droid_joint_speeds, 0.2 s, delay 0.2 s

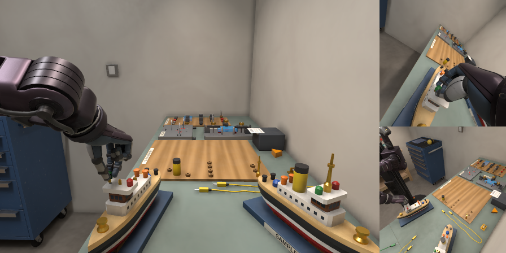R joints 77 127 -85 85 136 -70 -71, 179 -574 162, 4 4 -100, 94 34 5, 4, tips 13 31 105, 21 50 106, 6 45 105, -8 35 50, -18 34 45. Torso joints 652. Base. Camera -40 -937 357, 77 58 -26, 60 -80 -1

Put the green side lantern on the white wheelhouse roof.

[0.01, -0.01, -0.03, 0.01, 0.00, 0.02, -0.01, 1.00, 0.000, 0.000, 0.000, 0.000, 0.000, 0.000, 0.000, 0.000, 0.000, 0.000, 0.000, 0.000, 0.000, 0.000, 0.000, 0.000, 0.000, 0.000, 0.00]
